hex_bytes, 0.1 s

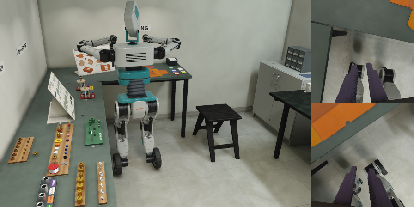R -87 717 2674, 0 100 0, 87 0 -49, 26. L -390 717 2616, 0 100 0, 84 0 54, 20. Base. Camera 899, 0 39 92, 100 -1 0

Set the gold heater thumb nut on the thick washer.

800800800800800800CC4800800800800800800D847047FF7F6
